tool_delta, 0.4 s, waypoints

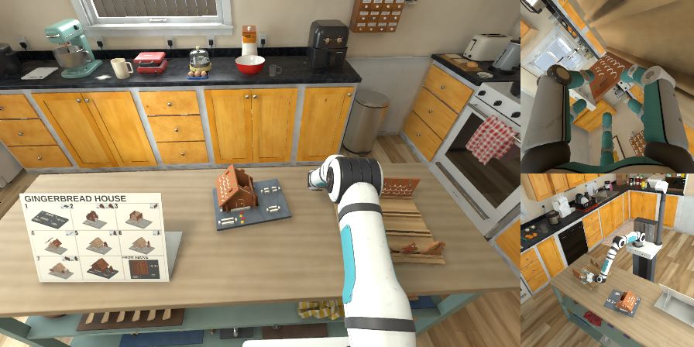R 456 720 708, 96 24 16, -15 -5 99, 73, tips 0 -44 147, 42 -14 146, 27 36 147, -26 36 147, -43 -14 146. Base. Camera 1674, 0 68 73, 100 0 0

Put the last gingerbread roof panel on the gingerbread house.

R500502505500500500490t500505500i497501500m498497500r503497500l505501500 B500500500
